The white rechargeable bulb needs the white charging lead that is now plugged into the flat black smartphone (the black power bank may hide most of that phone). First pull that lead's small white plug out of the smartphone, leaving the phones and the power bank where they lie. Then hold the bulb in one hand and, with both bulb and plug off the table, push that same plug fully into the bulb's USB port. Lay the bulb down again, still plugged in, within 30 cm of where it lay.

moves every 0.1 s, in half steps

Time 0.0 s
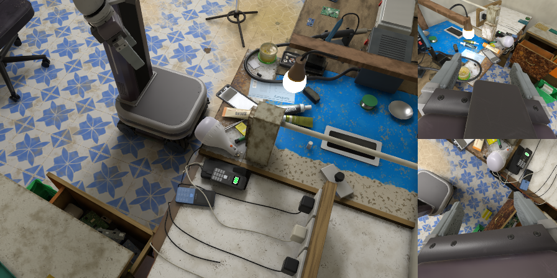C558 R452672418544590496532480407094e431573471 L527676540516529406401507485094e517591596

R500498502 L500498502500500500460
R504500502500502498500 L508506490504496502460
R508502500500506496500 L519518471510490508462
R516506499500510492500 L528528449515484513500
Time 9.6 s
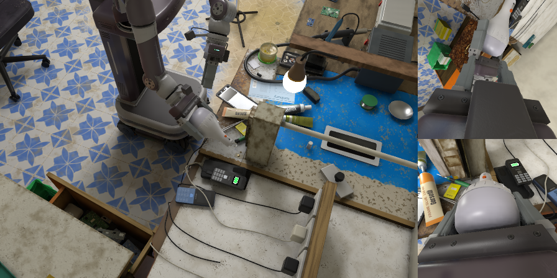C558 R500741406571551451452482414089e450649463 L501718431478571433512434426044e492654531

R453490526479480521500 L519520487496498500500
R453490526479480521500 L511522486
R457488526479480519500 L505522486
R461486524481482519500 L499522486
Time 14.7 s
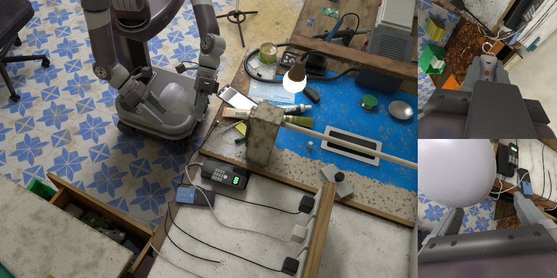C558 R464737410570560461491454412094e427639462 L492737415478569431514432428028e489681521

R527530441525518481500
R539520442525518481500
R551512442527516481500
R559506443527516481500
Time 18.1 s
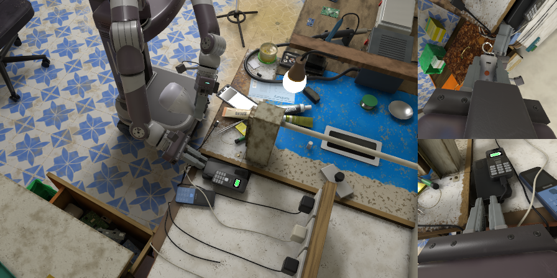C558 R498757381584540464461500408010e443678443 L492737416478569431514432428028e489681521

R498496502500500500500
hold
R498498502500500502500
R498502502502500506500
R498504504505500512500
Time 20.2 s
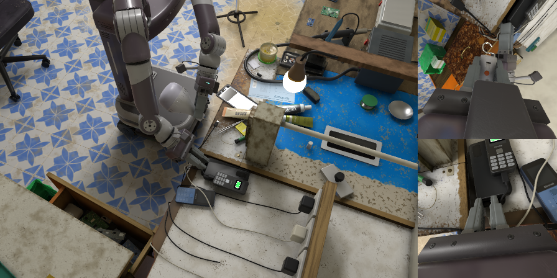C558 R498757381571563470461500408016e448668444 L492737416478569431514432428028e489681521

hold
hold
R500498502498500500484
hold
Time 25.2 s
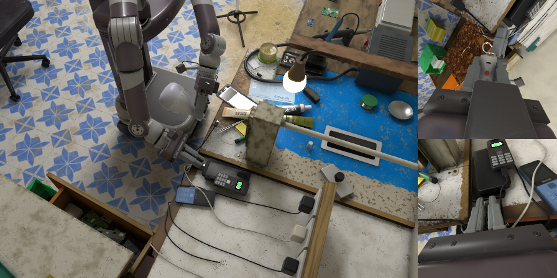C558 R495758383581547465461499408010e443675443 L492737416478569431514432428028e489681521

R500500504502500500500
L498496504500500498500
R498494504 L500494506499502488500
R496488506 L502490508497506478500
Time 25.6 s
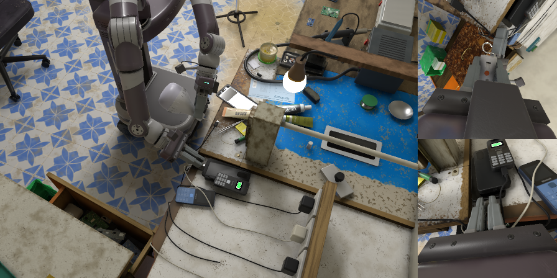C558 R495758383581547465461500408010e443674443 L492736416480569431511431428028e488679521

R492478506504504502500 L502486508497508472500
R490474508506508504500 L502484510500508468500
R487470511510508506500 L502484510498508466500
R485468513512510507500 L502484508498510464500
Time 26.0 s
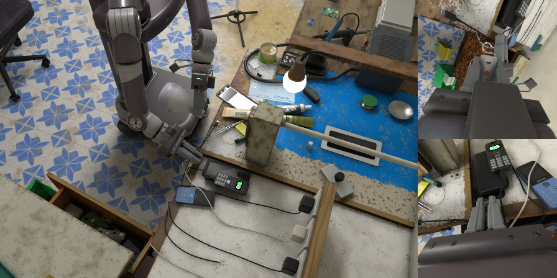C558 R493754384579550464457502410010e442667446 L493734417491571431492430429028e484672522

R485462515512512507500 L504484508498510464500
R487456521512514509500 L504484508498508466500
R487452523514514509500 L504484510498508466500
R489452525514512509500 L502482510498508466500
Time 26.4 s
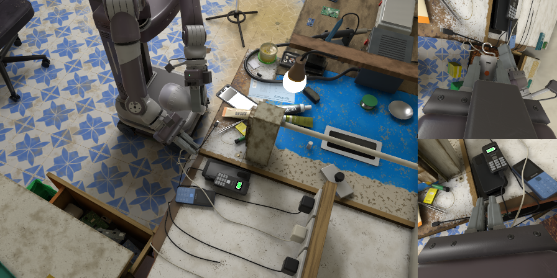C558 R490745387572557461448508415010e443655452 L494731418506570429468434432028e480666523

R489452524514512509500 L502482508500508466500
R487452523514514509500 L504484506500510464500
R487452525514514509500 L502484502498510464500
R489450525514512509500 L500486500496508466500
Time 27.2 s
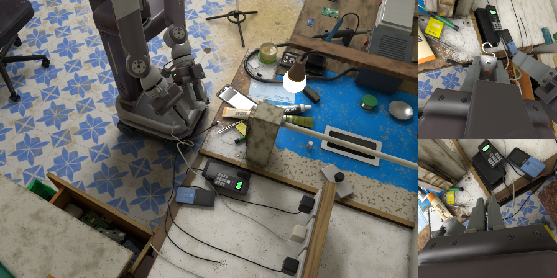C558 R485724398555574461429518432010e443631468 L494726417532557424428463442028e472665524

R489450525514512509500 L494490490496508466500
R489452525514512509500 L492492490496508466500
R489454525514514509500 L493490488498510466500e486538499
R491458526516514509500e501482512 L493490488498510466500e486538497
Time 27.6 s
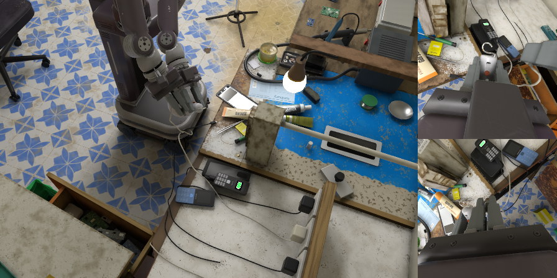C558 R482713403547581464422519441010e442622476 L493725413540546421417483448028e469672523

R497474528516514509500e503484526 L490490490498510464500
R503490530514514509500e507492522 L491492488498510464500
R509502530512514509500e509494512 L493492488498510466500
R509508528512512507500e512496505 L492492490498510466500
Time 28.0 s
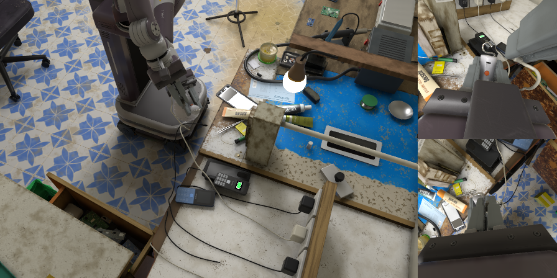C558 R483711410538587469414520452010e444619481 L491723410545533417411506454028e467679523

R507510522510508504500e510500498 L492492492497508472500
R505508518508506504500e508502498 L492494494497506478500
Re506502498 L496494498
R502498506 L498496502498500496500
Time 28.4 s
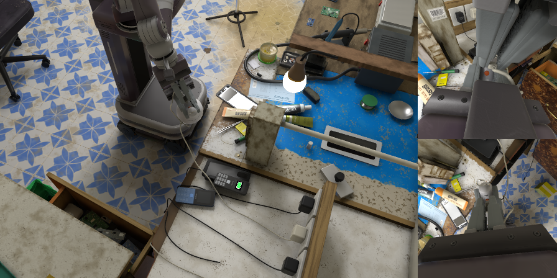C558 R484713413534590472412520458010e445619481 L490722408546524414412520458028e466683522

hold
hold
hold
hold
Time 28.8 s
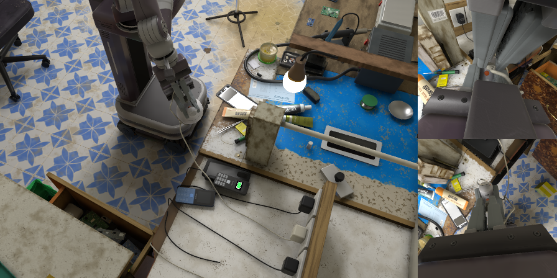C558 R484713413534590472412520458010e445619481 L489722408546523414412520458028e465684522

hold
hold
hold
hold
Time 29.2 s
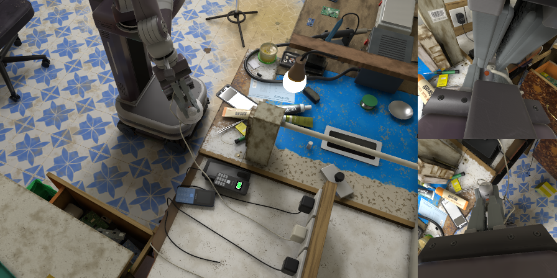C558 R484713413534590472412520458010e445619481 L489722408546523414412520458028e465684522

hold
hold
hold
hold
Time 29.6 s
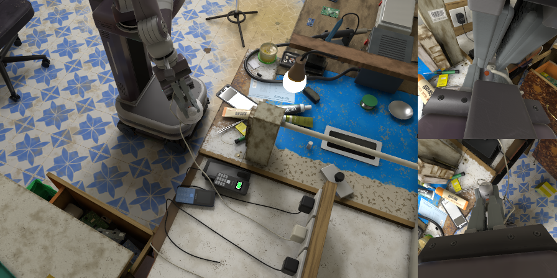C558 R484713413534590472412520458010e445619481 L489722408546523414412520458028e465684522

hold
R502502498
R504506494
R504508494
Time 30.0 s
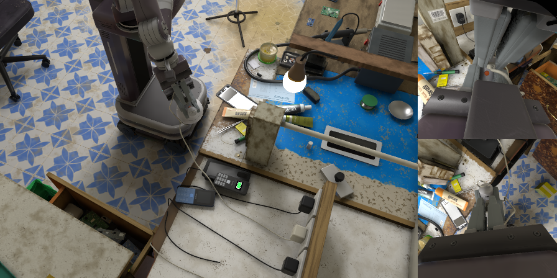C558 R485714412534590472412520458010e446619480 L489722408546523414412520458028e465684522

R504504496
R502500500
hold
hold
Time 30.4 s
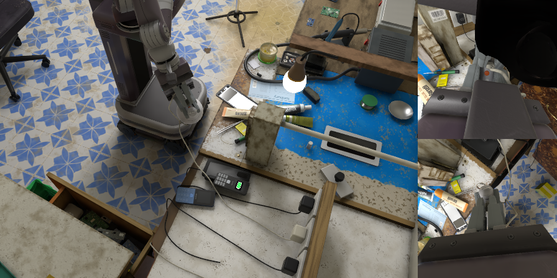C558 R485715411534590472412520458010e446620479 L489722408546523414412520457028e465684522

hold
hold
hold
R498496502
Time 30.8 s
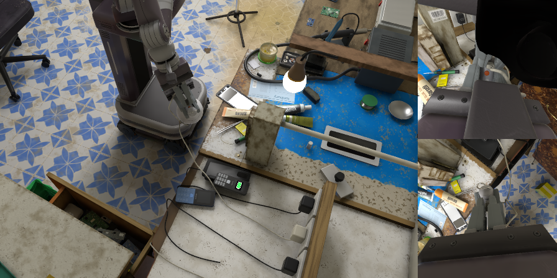C558 R485715411534590472412520458010e446620479 L489722408546523414412520457028e465684522

hold
hold
hold
hold
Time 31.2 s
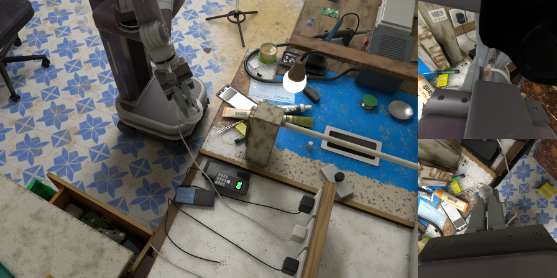C558 R485714411534590472412520458010e446620479 L489722408546523414412520457028e465684522

hold
hold
R500498502
R502498502
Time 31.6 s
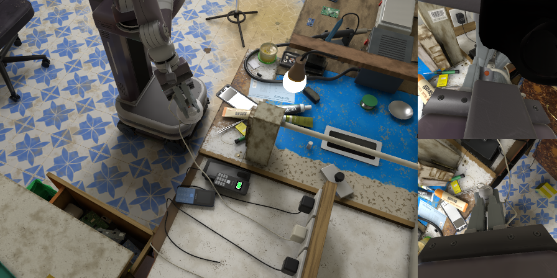C558 R485715411534590472412520458010e446620479 L489722408546523414412520457028e465684522

R504502498
R504504496
R506506494
R506508492
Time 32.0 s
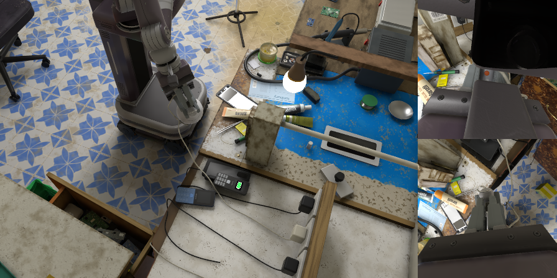C558 R486716410534590472412520458010e447621477 L490722408546523415412520457028e465684522

R509510488
R511512484
hold
hold
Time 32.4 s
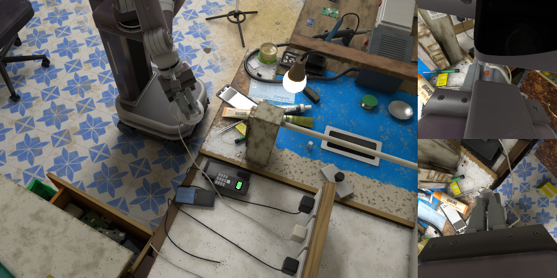C558 R487718409533591475412521457010e448622475 L490724407546525415412521458028e466685522

R500498496
R496494502
R494490506
R492488510 L496490506500500500500
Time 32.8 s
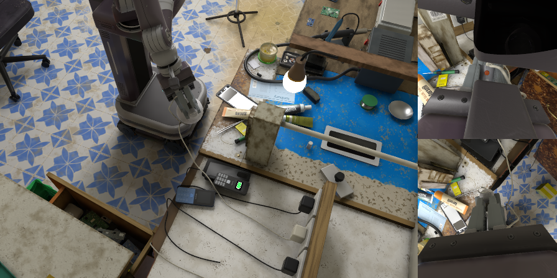C558 R487716409534590473412520457010e447621477 L490722408546523414412520458028e465684522

R494492510
hold
hold
hold
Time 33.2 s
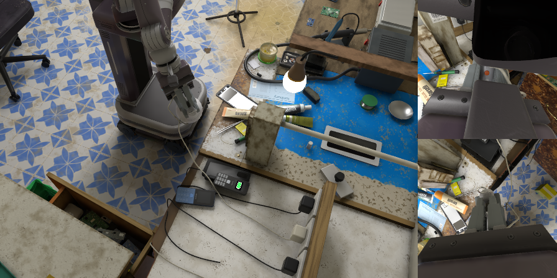C558 R486716410534590472412520457010e447621478 L489722408546523414412520458028e465683522

hold
hold
hold
hold
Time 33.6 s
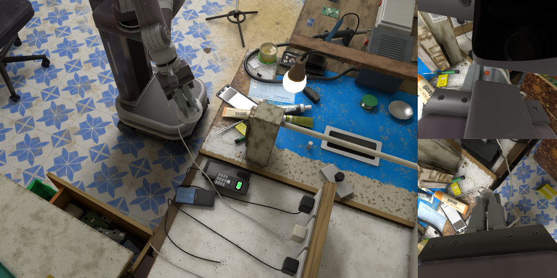C558 R486716410534590472412520457010e447621478 L489722408546523414412520458028e465683522

hold
hold
hold
hold
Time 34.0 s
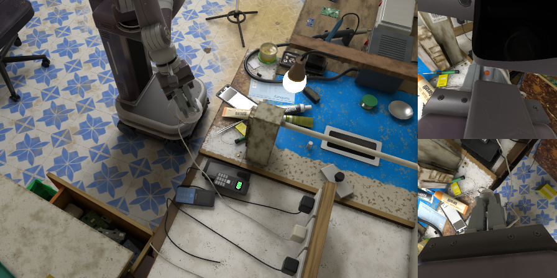C558 R486716410534590472412520457010e447621478 L489722408546523414412520458028e465683522

hold
hold
hold
hold
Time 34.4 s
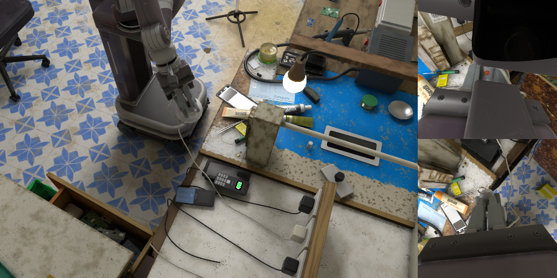C558 R486716410534590472412520457010e447621478 L489722408546523414412520458028e465683522

hold
hold
hold
hold
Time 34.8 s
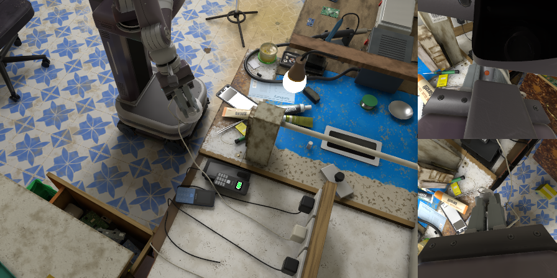C558 R486716410534590472412520457010e447621478 L489722408546523414412520458028e465683522

hold
hold
hold
hold
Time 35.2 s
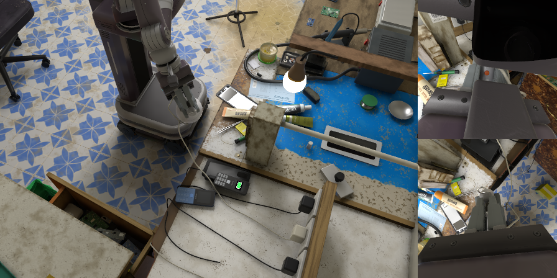C558 R486716410534590472412520457010e447621478 L489722408546523414412520458028e465683522

hold
hold
hold
hold
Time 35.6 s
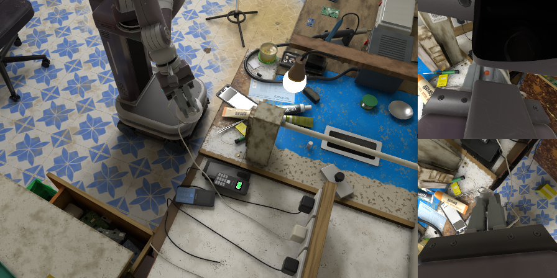C558 R486716410534590472412520457010e447621478 L489722408546523414412520458028e465683522

hold
hold
hold
hold
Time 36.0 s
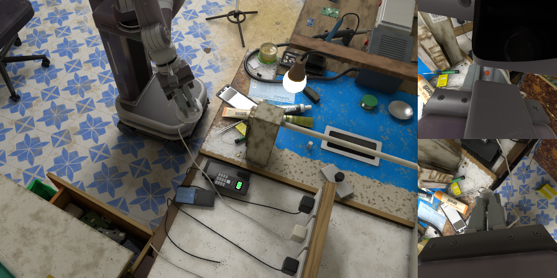C558 R486716410534590472412520457010e447621478 L489722408546523414412520458028e465683522

hold
hold
hold
hold
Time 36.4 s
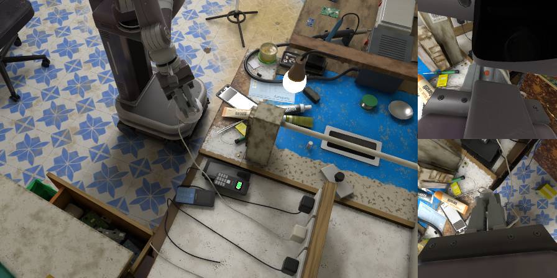C558 R486716410534590472412520457010e447621478 L489722408546523414412520458028e465683522

hold
hold
hold
hold
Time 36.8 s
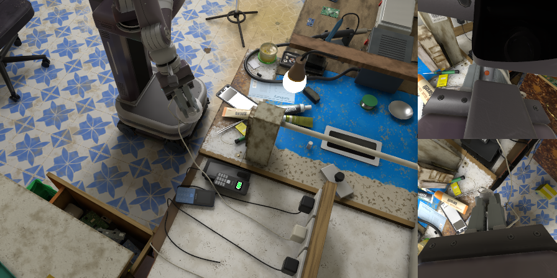C558 R486716410534590472412520457010e447621478 L489722408546523414412520458028e465683522

hold
hold
hold
hold
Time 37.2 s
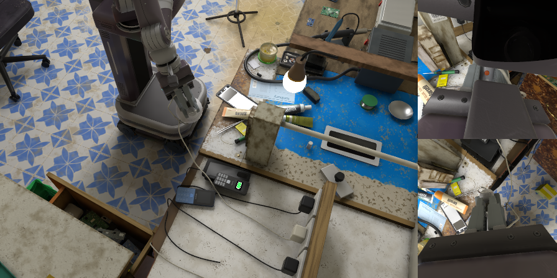C558 R486716410534590472412520457010e447621478 L489722408546523414412520458028e465683522

hold
hold
hold
hold
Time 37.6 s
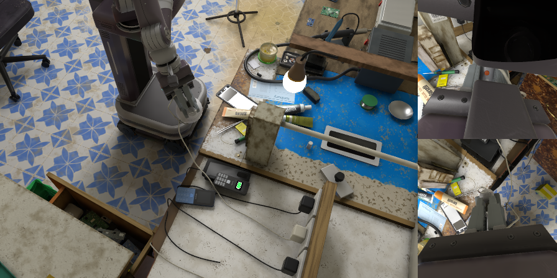C558 R486716410534590472412520457010e447621478 L489722408546523414412520458028e465683522

hold
hold
hold
hold
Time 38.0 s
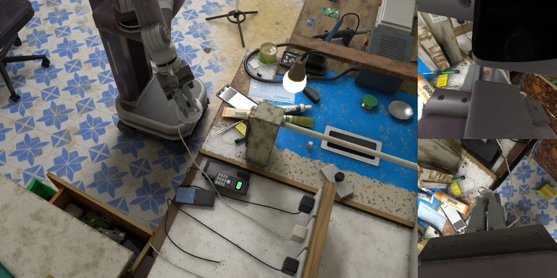C558 R486716410534590472412520457010e447621478 L489722408546523414412520458028e465683522

hold
hold
hold
hold
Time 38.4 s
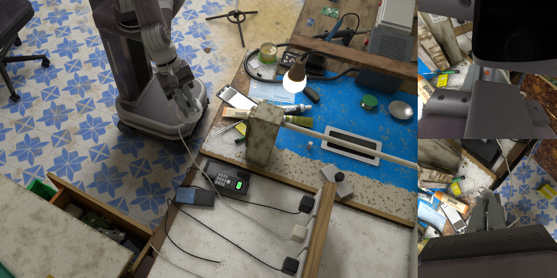C558 R486716410534590472412520457010e447621478 L489722408546523414412520458028e465683522

hold
hold
hold
R498496508502502500514
